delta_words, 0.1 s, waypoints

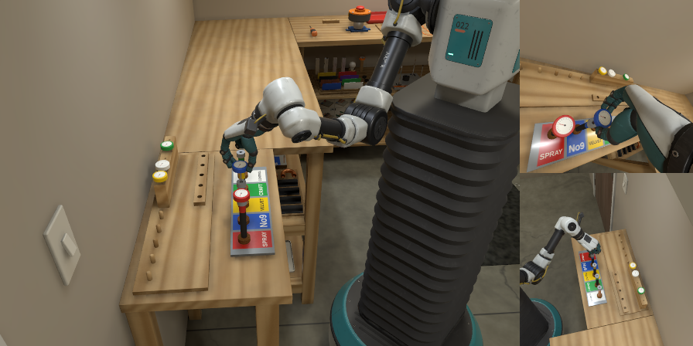R -63 587 879, -3 100 0, -86 -2 51, 34, tips 15 22 125, 24 70 125, 6 70 125, -10 41 60, -22 40 54. Base. Camera 784, -1 57 82, 100 3 0

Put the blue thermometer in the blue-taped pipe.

R down 26 away 1 tipleft 1 close 14t501507499i500497499m500496499r500500500l500500500 B500500500
